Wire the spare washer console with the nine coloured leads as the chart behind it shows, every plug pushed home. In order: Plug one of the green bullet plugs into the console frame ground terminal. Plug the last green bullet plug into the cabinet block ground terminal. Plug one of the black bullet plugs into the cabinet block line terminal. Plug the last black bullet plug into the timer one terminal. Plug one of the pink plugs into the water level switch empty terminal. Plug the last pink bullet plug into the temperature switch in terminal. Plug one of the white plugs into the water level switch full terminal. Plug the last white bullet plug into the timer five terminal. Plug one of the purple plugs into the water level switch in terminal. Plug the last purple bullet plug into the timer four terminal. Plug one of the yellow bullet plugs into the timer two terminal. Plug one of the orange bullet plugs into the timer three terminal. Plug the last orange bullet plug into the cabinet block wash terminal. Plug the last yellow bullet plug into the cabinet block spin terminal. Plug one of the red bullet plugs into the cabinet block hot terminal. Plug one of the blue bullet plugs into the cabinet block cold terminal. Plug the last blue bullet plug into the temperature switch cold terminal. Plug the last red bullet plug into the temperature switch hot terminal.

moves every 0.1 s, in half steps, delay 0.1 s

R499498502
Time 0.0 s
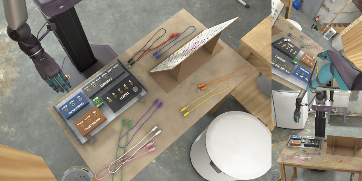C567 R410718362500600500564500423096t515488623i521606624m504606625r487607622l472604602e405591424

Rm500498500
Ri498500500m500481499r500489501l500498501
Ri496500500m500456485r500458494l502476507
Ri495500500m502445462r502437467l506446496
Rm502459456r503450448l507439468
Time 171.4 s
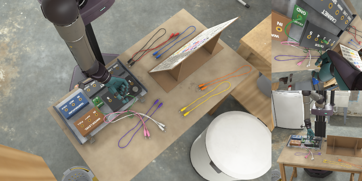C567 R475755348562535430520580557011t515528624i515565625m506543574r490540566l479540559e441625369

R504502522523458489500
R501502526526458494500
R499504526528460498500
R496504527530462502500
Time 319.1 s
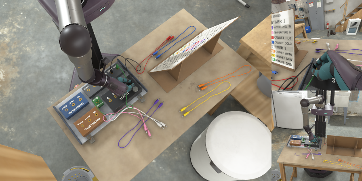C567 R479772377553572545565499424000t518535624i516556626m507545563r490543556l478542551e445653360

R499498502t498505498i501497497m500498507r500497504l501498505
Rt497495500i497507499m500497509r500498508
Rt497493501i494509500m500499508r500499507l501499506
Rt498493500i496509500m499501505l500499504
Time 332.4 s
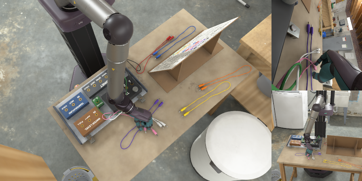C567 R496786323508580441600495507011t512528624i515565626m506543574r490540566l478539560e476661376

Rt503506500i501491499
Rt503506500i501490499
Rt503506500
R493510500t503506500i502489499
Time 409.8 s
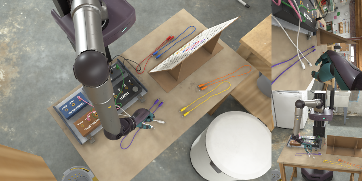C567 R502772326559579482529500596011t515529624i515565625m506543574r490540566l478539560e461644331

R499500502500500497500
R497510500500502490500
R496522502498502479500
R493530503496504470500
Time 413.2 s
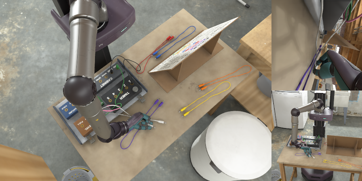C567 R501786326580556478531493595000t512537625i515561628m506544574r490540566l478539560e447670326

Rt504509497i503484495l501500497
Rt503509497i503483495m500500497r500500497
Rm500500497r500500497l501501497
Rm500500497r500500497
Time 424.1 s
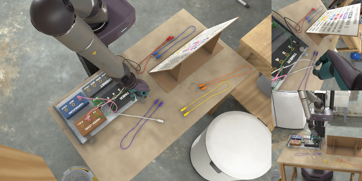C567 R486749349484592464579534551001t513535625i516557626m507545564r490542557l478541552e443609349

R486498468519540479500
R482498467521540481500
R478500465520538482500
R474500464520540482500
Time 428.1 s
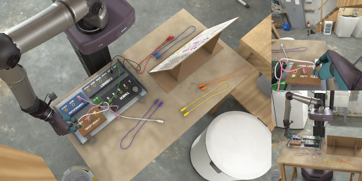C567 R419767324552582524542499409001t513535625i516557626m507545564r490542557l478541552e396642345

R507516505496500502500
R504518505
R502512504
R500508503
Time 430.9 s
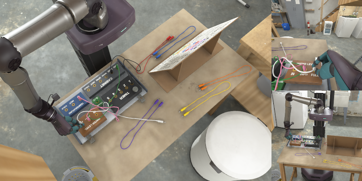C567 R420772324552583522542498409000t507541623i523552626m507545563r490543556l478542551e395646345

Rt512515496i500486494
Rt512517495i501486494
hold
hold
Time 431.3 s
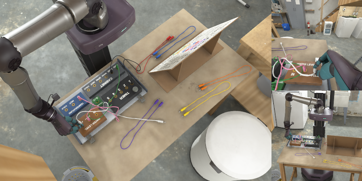C567 R420772324552583522542498409000t503537623i518550625m507545563r490543556l478542551e395646345

hold
hold
hold
hold
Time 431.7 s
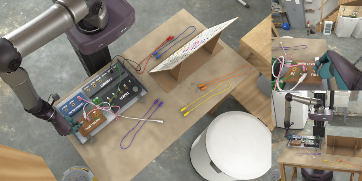C567 R420772324551583522542498409000t508544622i518544622m507545563r490543556l478542551e395646345

Ri501493497
hold
R499492502t508509497i501494497l500500501
R496478499t507501499i500504500m500499504r500498502l501499503
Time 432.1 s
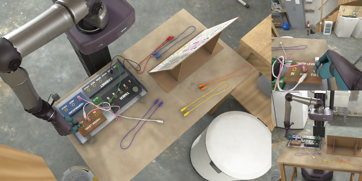C567 R420772324551583522542498409000t508544622i518544623m507545563r490543556l478542551e395646345

R492462497499498502500t507490502i499516503m500498507r500499504l501497504
R489448495495496507500t506485502i498521503m500499506r500498505l501498507e510448514
R489442495489494512500t505486502m499500506r500499504l500499503
R493446500481490521500m499500505l500500502
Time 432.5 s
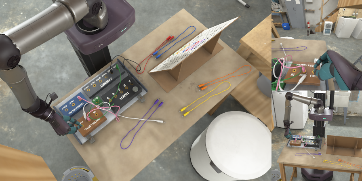C567 R418767323550584522543498410000t513536623i517558625m507543569r490541560l479539555e396641346

R496452502473486528500r500500502l500500502
R500458503471482531500m500500502r500500502
R502462504468480531500t501500500r500500502
R504466505468478528500i499500500r500500502l501500501
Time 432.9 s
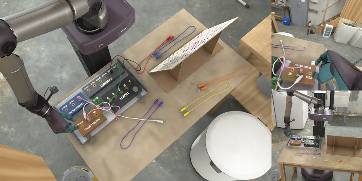C567 R417759323537592513550493414012t514528624i516566626m506543574r490541563l478539558e398630350

R504466505466478527500r500500502
R504468505466476527500
R505468506465476525500
R507470507467474523500e494468530
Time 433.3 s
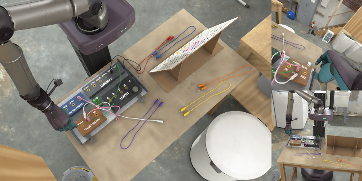C567 R416754322520598498562486423012t515528624i515566626m506543574r490541566l479539559e399622355

R506470509467472523500
R506470509467470523500
R509472511468470521500
R512472514467470518500
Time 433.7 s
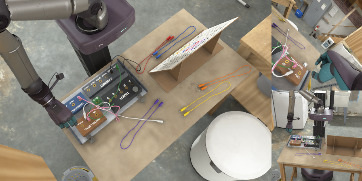C567 R417749323508598481576482437012t515528624i515566626m506543574r490541566l479539559e399617359

R517476517468468517500
R518480520468466517500
R523486523470466518500
R526494526470464518500
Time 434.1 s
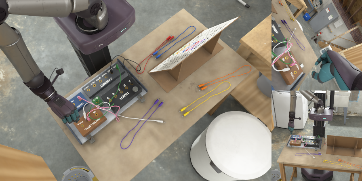C567 R419744325503593464588481456012t515528624i515566626m506543574r490541566l479539559e398614362

R528504530471464516500
R525514535474462516500
R518526537476462517500
R509536539477462518500e470536494
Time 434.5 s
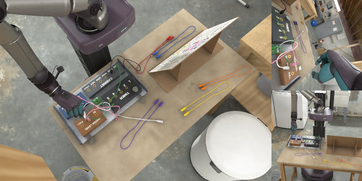C567 R423744329503586449596484479012t515528624i515566626m506543574r490541566l479539559e397615363

R506546541479462519500
R498556540485464521500
R496558537489468519500
R496554527495480514500
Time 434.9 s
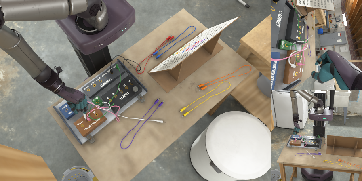C567 R424751335506580440600494502012t515528624i515566626m506543574r490541566l479539559e392622361

R498542516497490508500
R500526510
hold
hold
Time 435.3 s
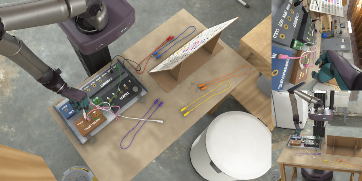C567 R424759338506578438599500511012t515528624i515566626m506543574r490541566l479539559e389629359

hold
R498514496506490499500
R497532493512482496500
R496546492516474494500
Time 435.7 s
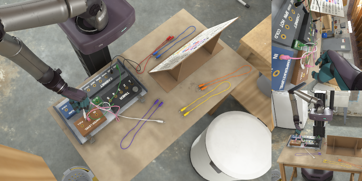C567 R424760338507579439599500512012t515528624i515566626m506543574r490541566l479539559e389629358

R497550493518474496500
R498550496512480496500
R498548499
R499542502
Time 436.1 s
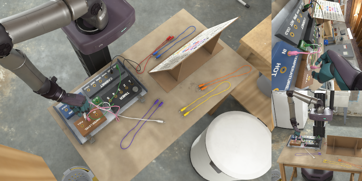C567 R423768337517583448597496526012t515528624i515566626m506543574r490541566l479539559e393637350

R500534503e486534495
R502524501t500501501e488524499
R502516501i500499500
hold
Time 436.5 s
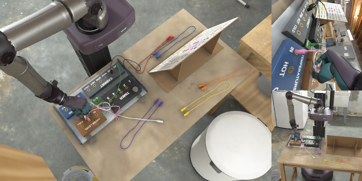C567 R423774337519584449596495527012t514528624i515566626m506543574r490541566l479539559e391643349

Rt502505500i500494500
Ri501494500
Rt503506500i501493500
R500508500t503505500i501491499
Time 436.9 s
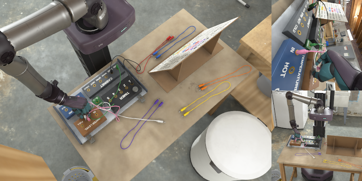C567 R423775337519584448596495527008t512531624i515565626m506543574r490541566l479539559e391643349

Rt502505500i501491499
Rt503506500i501495499
hold
Rt502506500
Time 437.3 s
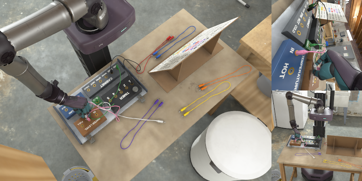C567 R424774337520583449596494527003t513536625i515563627m506544574r490541566l479539559e391643349

Rt502506500
Rt503507500
Rt503505498i502491498
Rt503509496i502486496m500500498r500500498l500500498
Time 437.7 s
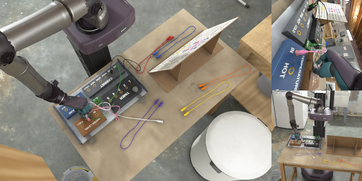C567 R424774337519583449596494527000t512539625i515564627m506544574r490541566l479539559e391643349

Rt503511496i502484496m500500497r500500497
Rm500500497l501500497
Rm500500497r500500497
Rm500500497r500500497l501501498
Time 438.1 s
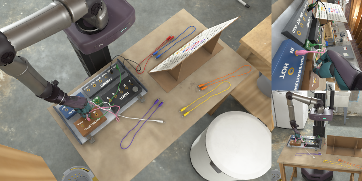C567 R424774337520583449596494527000t513541624i515563627m506544572r490541563l479539557e391644349

Rm500500497l500500498
Rm500500497r500500497l500500498
hold
Rt503514495i503481494m500500497r500501497l500501498
Rt503517494i504478493m500500497l500501498
R498498499i504478492m500500497l500501498
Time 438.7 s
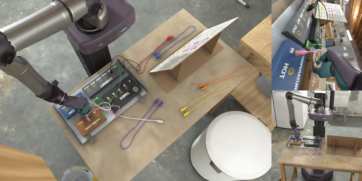C567 R424774337520583449596494527000t513541624i515563627m506544566r490541558l479540553e391644349

R500478500m500500497r499501499
R502456501503504502500m500501498r499501499l500501499
R504434501506512499500t503516494i503481493l500501499
R504426501511522498500t503511496i502487496r500501499
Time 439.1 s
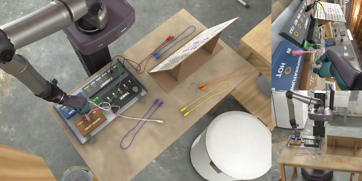C567 R424770337518584449596495526000t513540625i516561627m506545563r490542557l478541552e392640349

R503426500516532494500t502510497i501488497
R503434500520538492500m500499501r500501500
R503440500521540491500r500500501l500500501e518440527
R501446498523542492500e518444527
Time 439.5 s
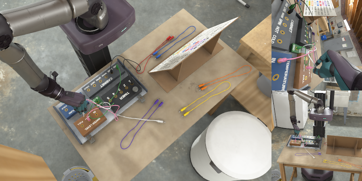C567 R424759337512588455599490507000t513539625i516560627m506545563r490543556l478542551e396628353

R499450494524542490500
R497456490524542490500
R494460488524542490500
R489464485524542490500
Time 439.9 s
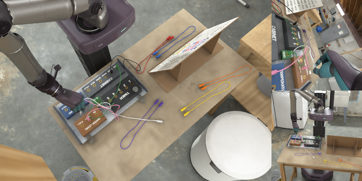C567 R423751336507594465597486482000t513539625i515560627m506544564r490543557l478542552e399619357

R484468481524540487500
R482474477524540487500
R479480475524540487500
R480486473525540486500
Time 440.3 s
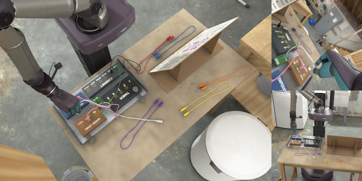C567 R421746333507597478589484457000t513539625i515560627m506544564r490543557l478542552e403614359

R478488472525540486500
R479488471526538484500
R480490469526538484500
R490494473527536482500
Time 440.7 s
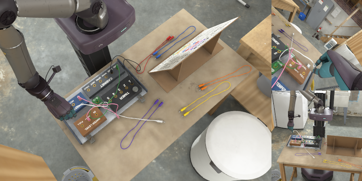C567 R417744329512599490575485436000t513539625i515560627m506544564r490543557l478542552e406612358

R501500478526536481500
R510510485525536479500
R511520491525536479500
R508530496525534476500e481534482
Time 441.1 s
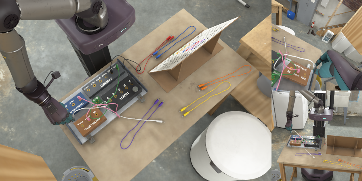C567 R417744326523597502558488419000t513539625i515560627m506544564r490543557l478542552e408613356

R504536498526534474500e474542482
R501538498524532473500
R500540500524532470500
R497544500522530469500
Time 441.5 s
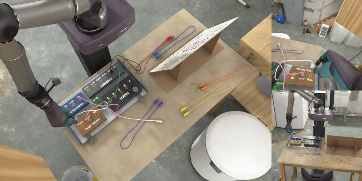C567 R419750325538592510540494408000t513539625i515560627m506544564r490543557l478542552e404620353

R497548500520530468500
R496554502518526471500
R499560502515522476500
R499562502510514483500
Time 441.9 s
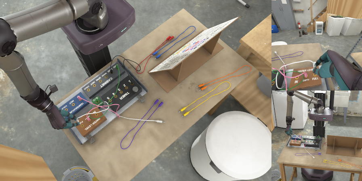C567 R419758325556582513523500403000t513539625i515560627m506544564r490543557l478542552e398631350

R500556503
R500540503
R500522503
hold
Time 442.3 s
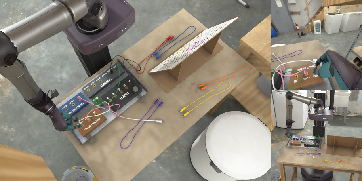C567 R419767325561578513519502402000t513539625i515560627m506544564r490543557l478542552e394642347

hold
hold
R502510501497502493500t501511496i502488496l501499500
R502520501496504488500
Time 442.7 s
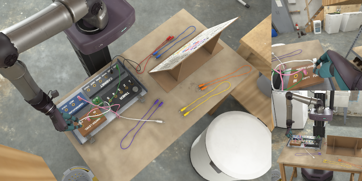C567 R419768325561578513519501402000t513539625i516560627m506544564r490543557l478542552e393643347

R502522501496502488500
R500514500
R502508501497500498500
R502506501
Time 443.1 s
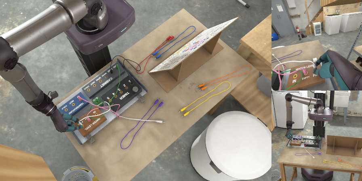C567 R419771325566574511518499402000t512538625i516560626m506544564r490542557l478541552e391648347

hold
hold
Rt502513496
Rt501512497i501490497
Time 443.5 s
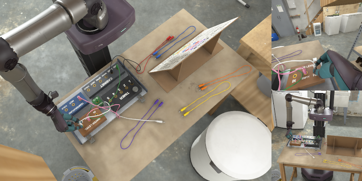C567 R419771325566574510518498402000t513538625i516559626m506544564r490542557l478541552e390649347

Rt502514496i502488496
Rt502515495i502487495r500500499l500501499
Rt502517494i502485495m500501499
Rt502515495i502487496r500501499
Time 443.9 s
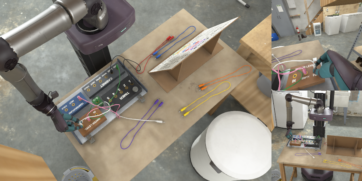C567 R419771325566574510518498402000t513538625i516560626m506544564r490542557l478542551e390649347

R502500501t501511497i501489497
R502502501t501513496i502487496
R502504501t501511497i501489497m500499501
R502506501t501513496i502487496
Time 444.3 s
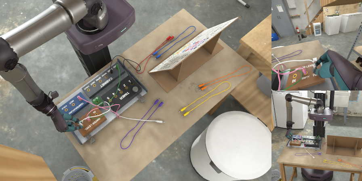C567 R419771325566574510518498402000t513538625i516560626m506545563r490543556l478542551e390649347

R502506501t501515495i502486495m500499500
Rt502516494i503484494m500501499
Rt502518494i503483494
Rt501519493i503482493
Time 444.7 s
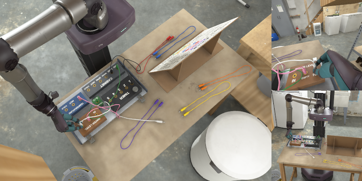C567 R419772325566574510518498402000t513538625i516559626m506545563r490543556l478542551e390650347

Rt501520493i502481493
hold
hold
hold
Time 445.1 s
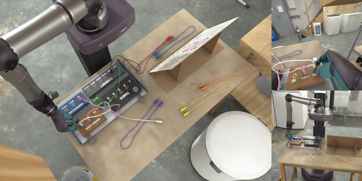C567 R419772325566574510518498402000t513539625i515559626m506545563r490543556l478542551e390650347

R502500501t501515495i503486495
Rt500505499i501495499
Rt500499500i500501500
Rt500497500i499503500
Rt500495499i499505499
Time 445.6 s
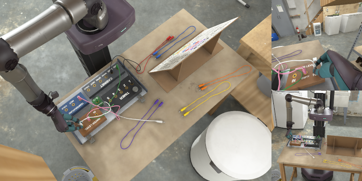C567 R419772325566574510518498402001t513537626i516560627m506545563r490543556l478542551e390650347

Rt501490499i499507499m500498504r500498503l501498502
Rt501493499i499503499m500499504r500499503l500499502
Rt501497500i500499500m500500505r500498507l501498506
Rm500500503r500500504l500499504
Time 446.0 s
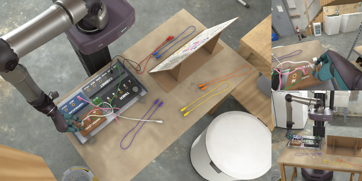C567 R419772325566574510518498402011t514529625i515567625m507544566r490542558l478541553e390650347

Rt501501500m500498505r500500504
Rm500498504r500500502l500500502
Rm500499504r500500502
Rr500500502
